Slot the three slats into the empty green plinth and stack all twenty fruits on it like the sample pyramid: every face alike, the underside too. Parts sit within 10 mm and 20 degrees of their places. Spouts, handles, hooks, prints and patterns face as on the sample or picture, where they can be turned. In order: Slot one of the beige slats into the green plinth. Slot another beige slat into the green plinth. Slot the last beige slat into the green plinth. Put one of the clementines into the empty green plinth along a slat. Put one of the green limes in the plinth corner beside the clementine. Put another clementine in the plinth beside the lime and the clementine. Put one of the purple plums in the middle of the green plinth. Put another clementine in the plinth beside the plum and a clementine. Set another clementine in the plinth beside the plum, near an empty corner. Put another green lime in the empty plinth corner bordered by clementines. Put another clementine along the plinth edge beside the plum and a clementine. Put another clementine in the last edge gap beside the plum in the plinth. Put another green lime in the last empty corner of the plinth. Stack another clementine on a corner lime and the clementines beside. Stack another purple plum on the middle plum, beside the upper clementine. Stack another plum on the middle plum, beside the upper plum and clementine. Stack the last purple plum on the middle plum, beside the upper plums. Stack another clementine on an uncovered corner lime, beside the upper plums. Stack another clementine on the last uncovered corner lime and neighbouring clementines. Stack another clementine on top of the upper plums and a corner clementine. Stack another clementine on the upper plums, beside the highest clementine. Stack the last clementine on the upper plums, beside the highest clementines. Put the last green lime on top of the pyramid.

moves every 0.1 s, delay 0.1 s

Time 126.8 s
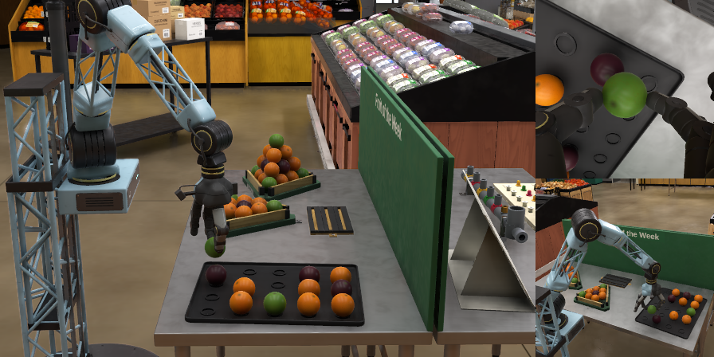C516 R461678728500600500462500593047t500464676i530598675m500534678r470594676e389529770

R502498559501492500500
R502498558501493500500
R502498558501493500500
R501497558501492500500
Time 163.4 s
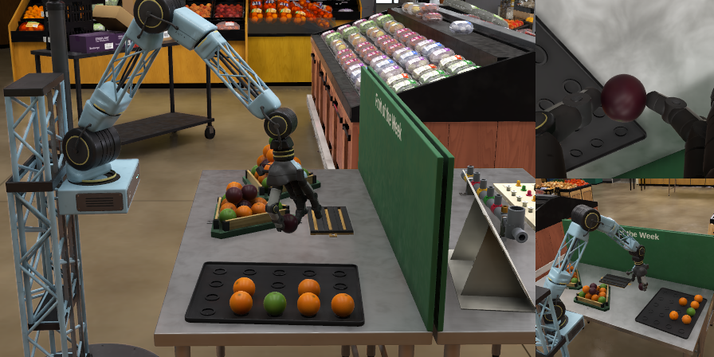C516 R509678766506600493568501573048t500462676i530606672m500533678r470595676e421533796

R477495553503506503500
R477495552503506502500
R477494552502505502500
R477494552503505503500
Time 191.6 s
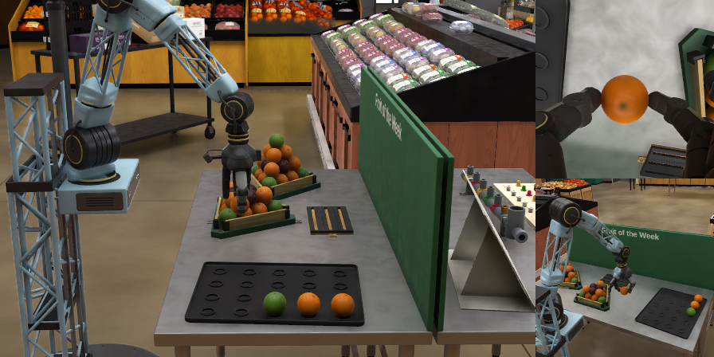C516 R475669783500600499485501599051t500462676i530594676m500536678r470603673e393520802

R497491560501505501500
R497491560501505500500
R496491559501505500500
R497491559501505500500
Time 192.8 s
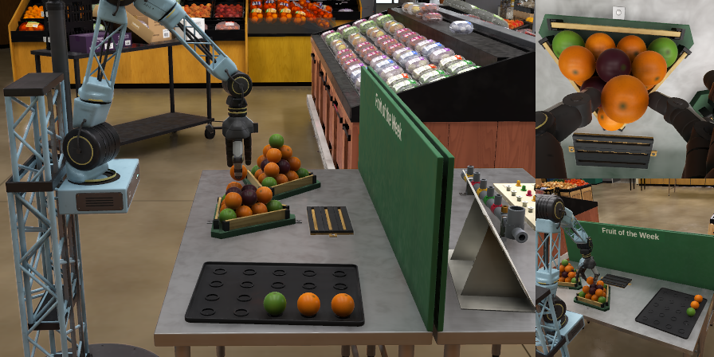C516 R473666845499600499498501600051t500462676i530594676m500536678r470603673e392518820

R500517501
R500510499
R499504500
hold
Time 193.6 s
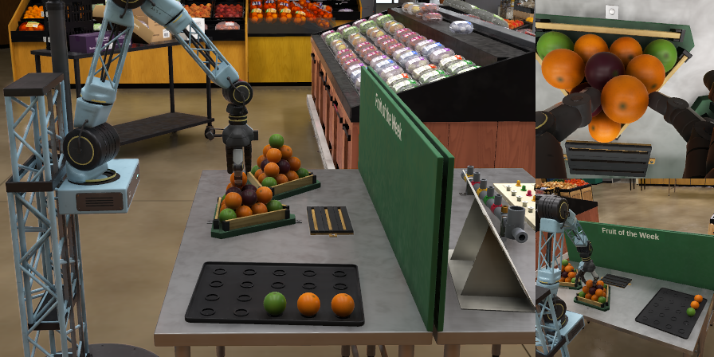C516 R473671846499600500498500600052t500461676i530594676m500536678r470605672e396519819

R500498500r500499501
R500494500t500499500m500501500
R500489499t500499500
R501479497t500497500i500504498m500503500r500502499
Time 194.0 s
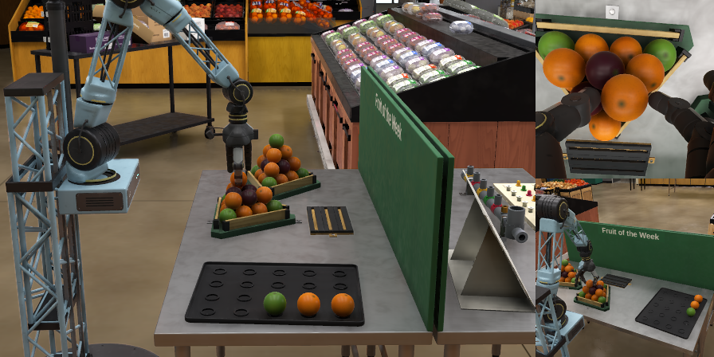C516 R473668845499600500497500600055t500460676i530594676m500538678r470604673e395518819

R502472491t500493500i500513494m500506500r500508495
R507471477i500517491m500506500r500514490
R511477463i500516490r500510492
R515489450i500516489r500506495
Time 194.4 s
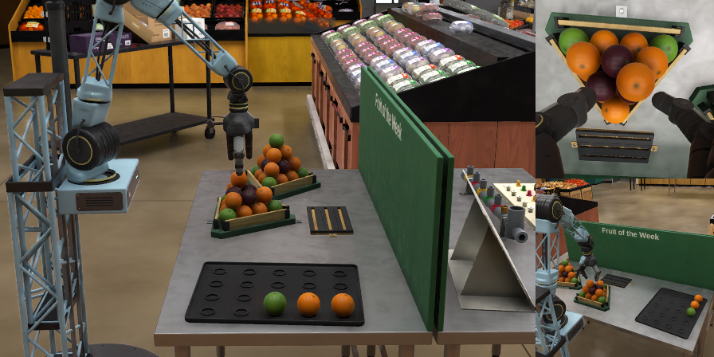C516 R475658837499600500497500600066t500454676i530610668m500543678r470614666e387516820

R517499444i500513490r500505496
R517506441i500510492m500501500r500507494
R517509441r500507494
R517509442
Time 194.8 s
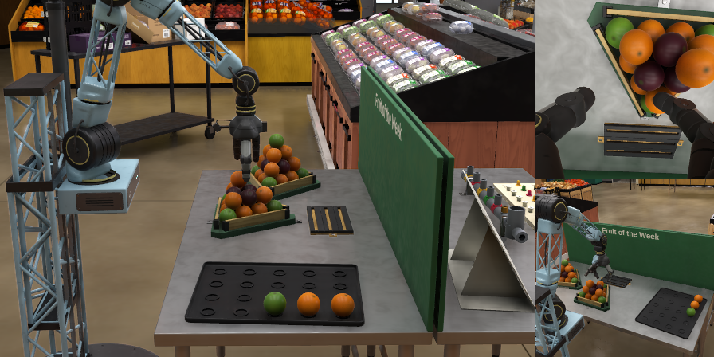C516 R482659814499600501498499600067t500453676i530623658m500544678r470615665e391518813

R517510442r500505496e517508475
R517509441r500506495e517509473
R517509441e517510473
R517509442r500505496e518510474
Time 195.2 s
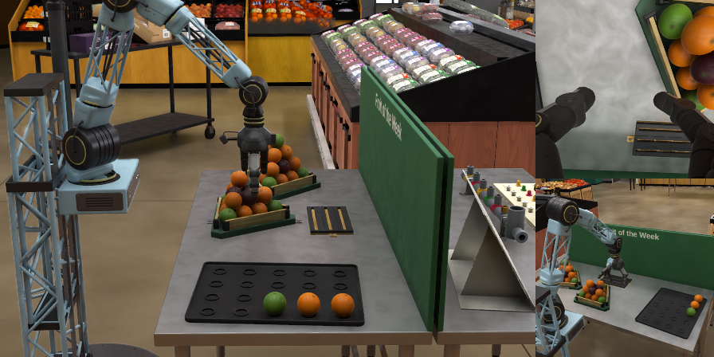C516 R488663791499600501498499600068t500453676i530624657m500544678r470616664e398521802

R517510442r500505496e518512473
R517510442499501499500r500505496e518513472
R516510442r500505495
R517509442r500504496
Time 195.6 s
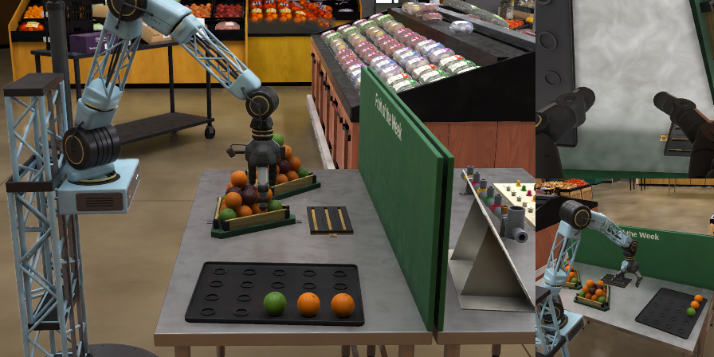C516 R494666770499600501498499600068t500453676i530624657m500544678r470621661e404526794

R517509442r500504496
R517510442
R517510443
R517510442
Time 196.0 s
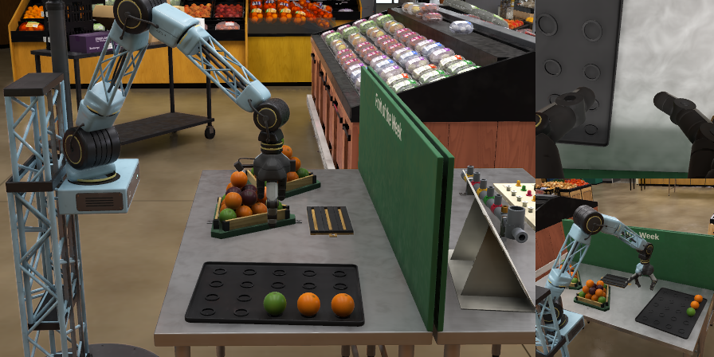C516 R501671744499600501498499600068t500453676i530624657m500544678r470621660e413535778

R516509442
R516509442
R517509443
R517510442r500505496
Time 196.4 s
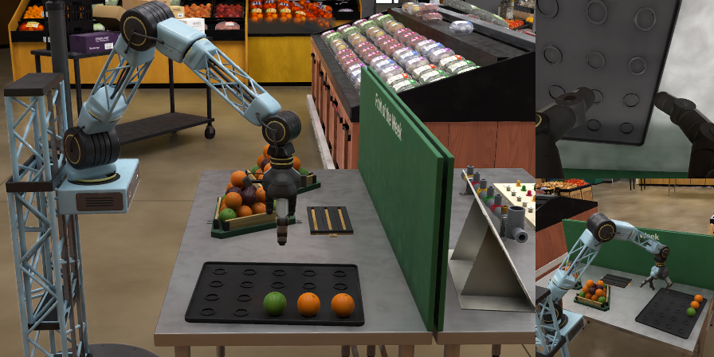C516 R507675720499600501498499600068t500453676i530624657m500544678r470621660e419545765

R517510442
R516510442
R516510442r500501499
R517510444
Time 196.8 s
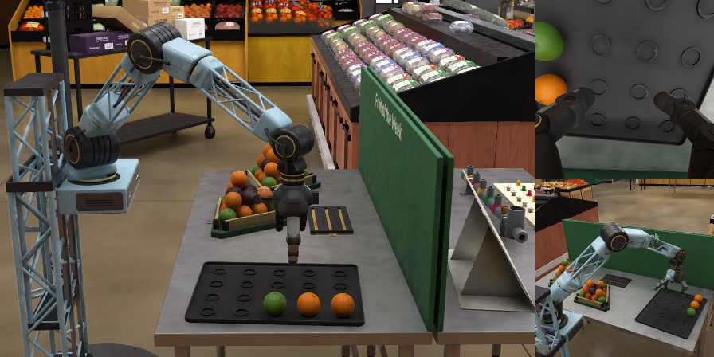C516 R513679696499600501498499600068t500453676i530624657m500544678r470625657e425560752

R516510447
R514509453
R512508459
R510507468
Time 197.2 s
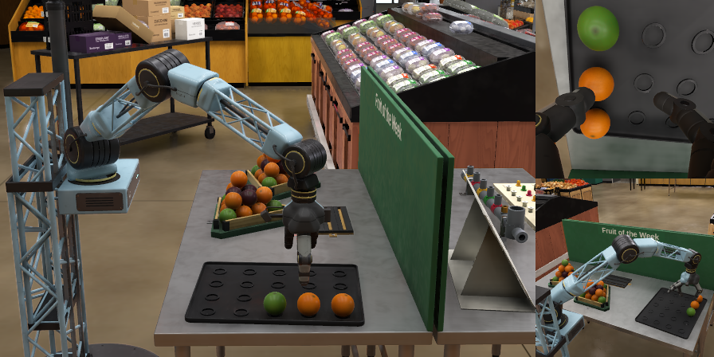C516 R518682676499600501499499600068t500453676i530624657m500544678r470625657e431576742

R508508476
R504507486
R502506494
R501504499
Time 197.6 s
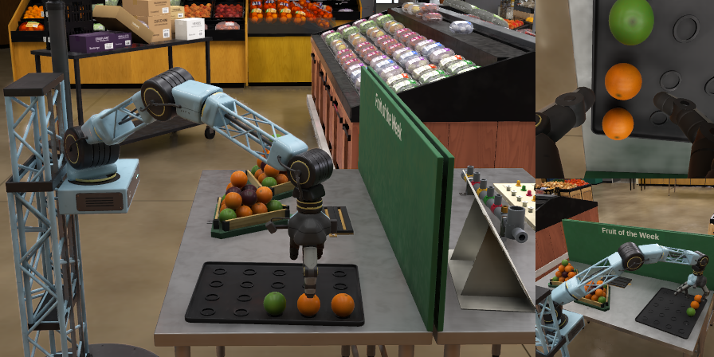C516 R520686669499600501499499600068t500453676i530624657m500544678r470625657e434584739

hold
R500500500
hold
hold
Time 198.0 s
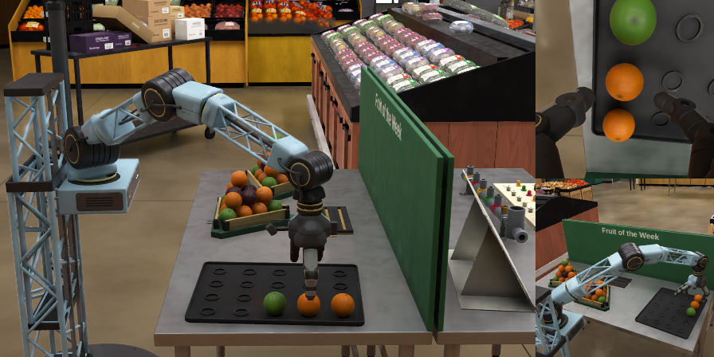C516 R520686669500600500499500600068t500453676i530624657m500544678r470625657e434584739

hold
R500513500t500502500m500498500
R500525500t500505500m500495500
R500531500
R500525500t500505500m500495500
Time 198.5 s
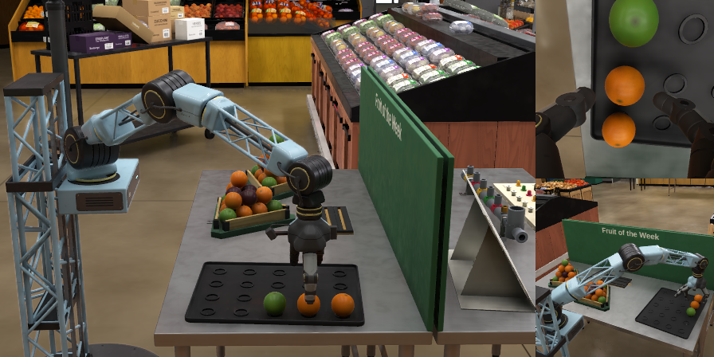C516 R520692669500600500499500600063t500456676i530624657m500542678r470625657e435587738

R500516501t500506500m500495500
R500509500t500506500m500495500
Rt500506500m500495500
Rt500501499m500498499
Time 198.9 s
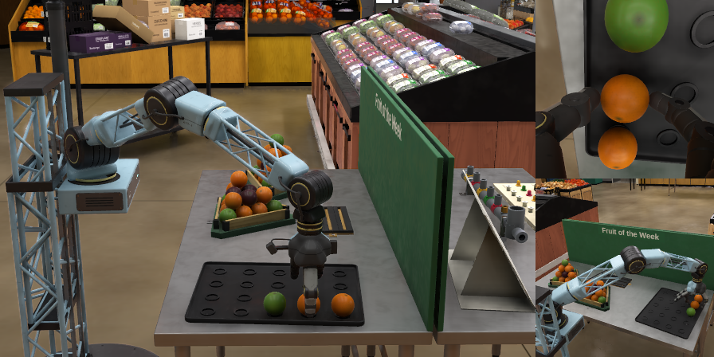C516 R521698669500600500499500600053t500461676i530624657m500538678r470625657e436589737

Rt500503499i500498502m500493499r500497502
Rt500506498i500493506m500489497r500493506
Rm500490498r500493506
R500500500i500492506m500490498r500492506
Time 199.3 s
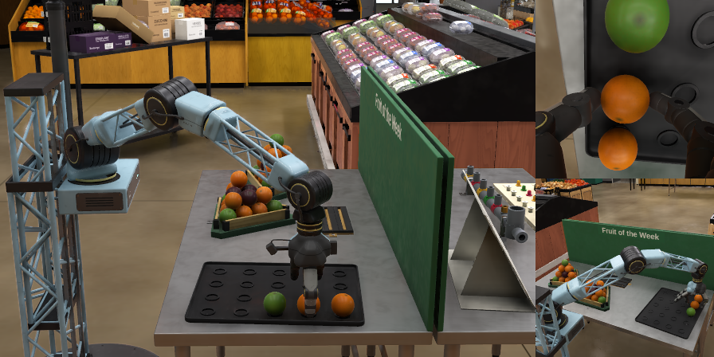C516 R520698669500600500499500600051t500462676i530621661m500536678r470621660e436589737

R500496500i500492506r500492506
R500490501i500492506r500492506
R499480505i500492505r500492505
R497472512i500492505r500492505
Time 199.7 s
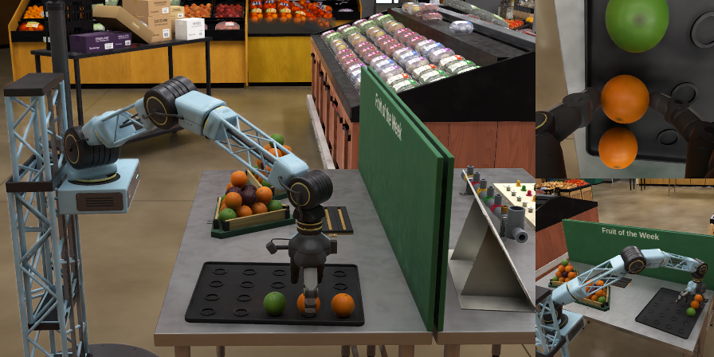C516 R520696669500600500499500600051t500462676i530611668m500536678r470612667e435587738

R494469526i500492505r500492505
R491472541i500492505r500492505
R489478552i500493504r500492504
R487483556
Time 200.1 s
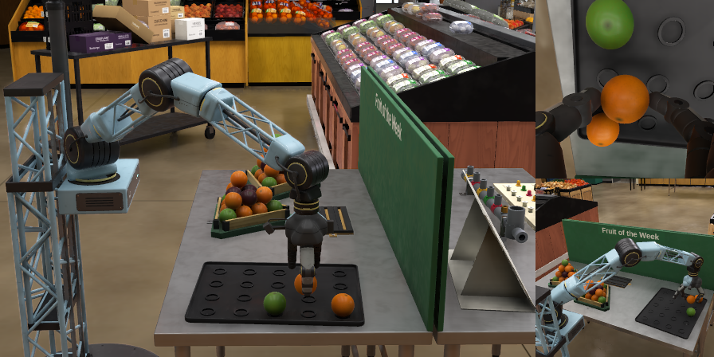C516 R519687679500600500499500600051t500462676i530603673m500536678r470603673e431575743

R486487557
R487488558i500498501r500496501
R487489559
R487489558
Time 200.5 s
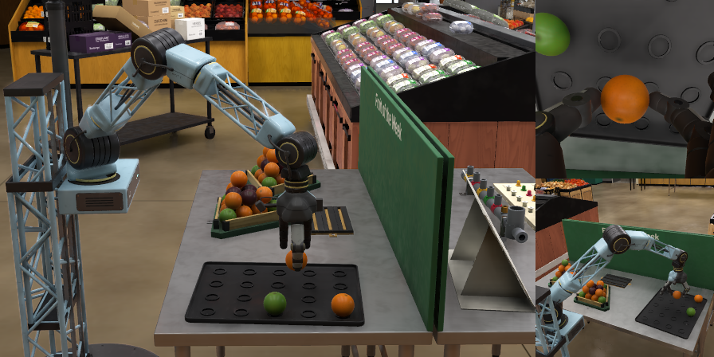C516 R513680705500600499499501600051t500462676i530598675m500536678r470595676e424554758

R487489558
R488489558
R487489558
R486489557
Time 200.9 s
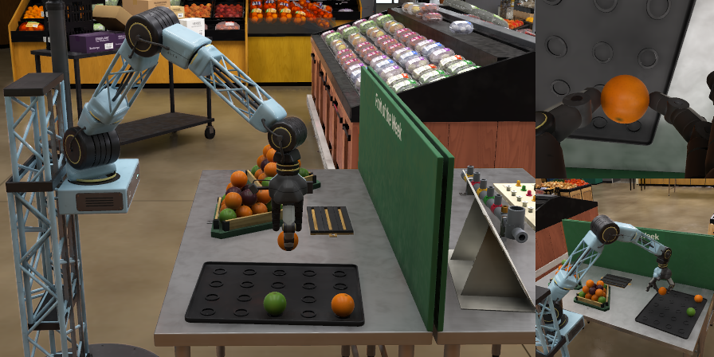C516 R509677725500600499499501600051t500462676i530598676m500536678r470594676e421545767

R487489557
R487490558
R487490558
R487489558
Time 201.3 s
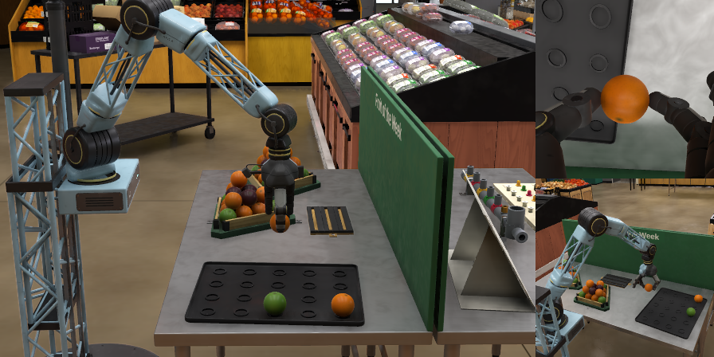C516 R503672751500600499498501600051t500462676i530598676m500536678r470594676e414533783

R487489558
R487489558
R487490558
R487490558
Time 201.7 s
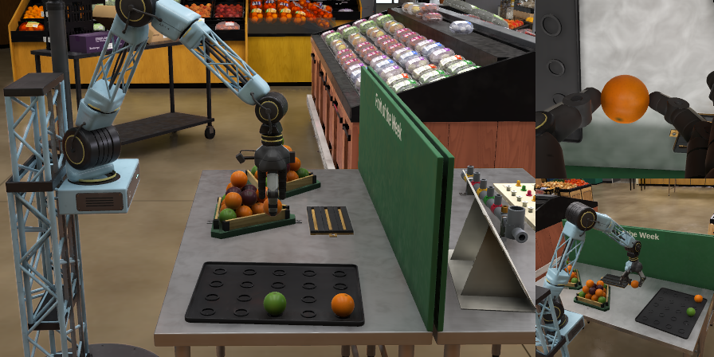C516 R499668775500600499499501600051t500462676i530598676m500536678r470594676e408527795

R487490558
R487489558
R486489558
R487490558
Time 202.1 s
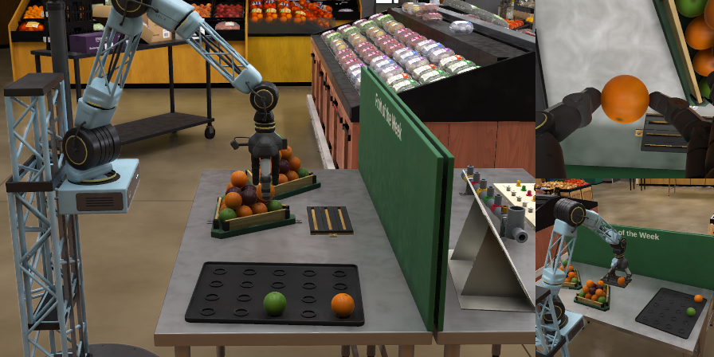C516 R494664798500600499498501600051t500462676i530598676m500536678r470594676e402522806

R487490557
R487491557
R487493555
R487498552
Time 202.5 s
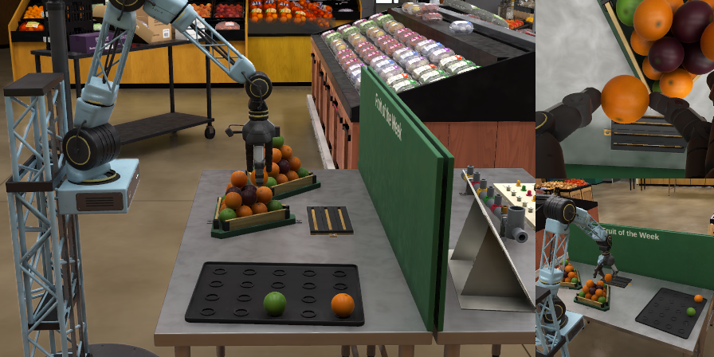C516 R489661819500600499498501600051t500462676i530598676m500536678r470594676e398520812

R490508543
R493516532
R496522518
R498522507
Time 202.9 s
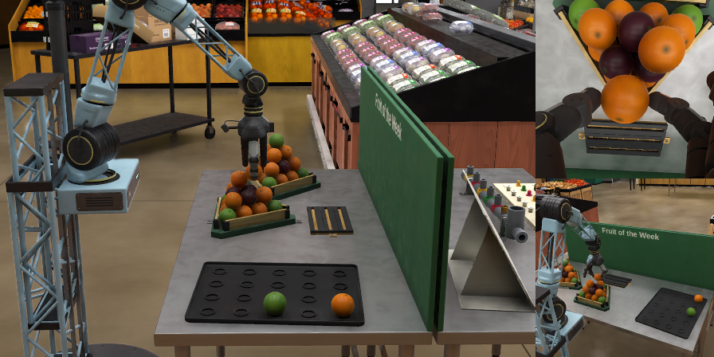C516 R485664838500600499499501600051t500462676i530598676m500536678r470594676e401520817

R500517501
R500511499
hold
hold
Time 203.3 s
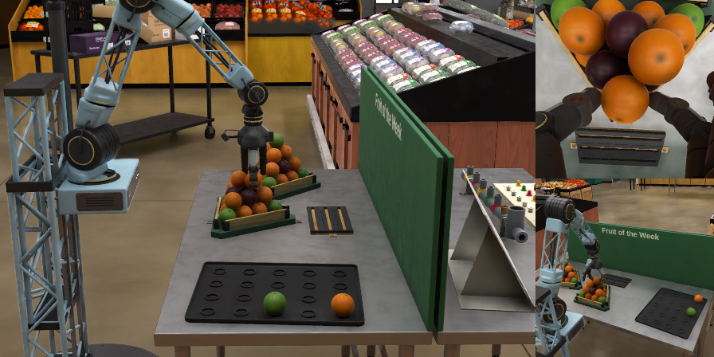C516 R485671838500600499498501600051t500462676i530598676m500536678r470594676e404522816

hold
hold
hold
Rt500503500m500496500
R500499500t500499500m500501500
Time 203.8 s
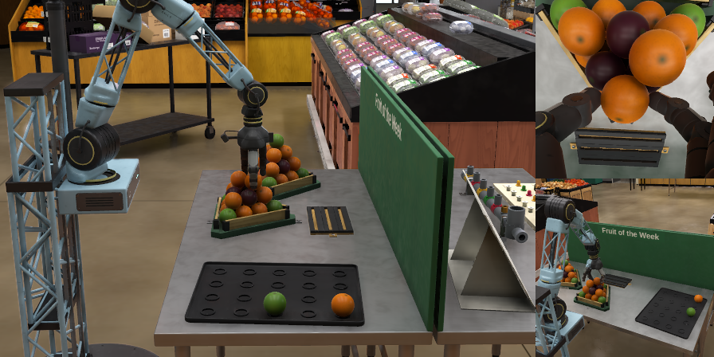C516 R485671838500600500498500600051t500462676i530598676m500537678r470594676e404522816

hold
R500498500t500499500
R500494500t500499500m500501500
R500489500t500498500i500502499m500501500r500502499
R501480498t500495500i500505497m500505500r500506498
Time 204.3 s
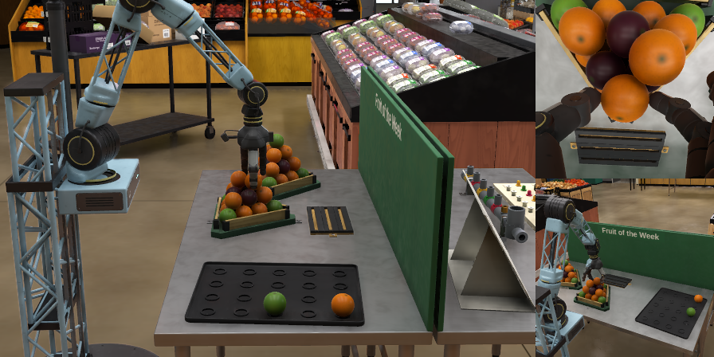C516 R485669838500600500498500600055t500460676i530598676m500538678r470594676e403521816

R503473493t500493500i500515491m500506500r500518491
R507471479500499500500i500519487r500520489
R512476464500498500500i500516489r500518488
R517488452499497501500i500513490r500514490
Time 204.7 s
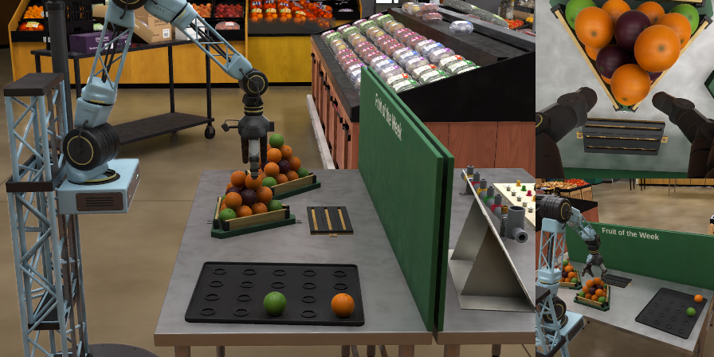C516 R487659833500600500497500600066t500454676i530613666m500544678r470612667e396519816

R520498446499496500500i500508493r500510492
R520506443498494500500i500506495
R519509443497492500500
R520510443497491500500r500501499e518510476
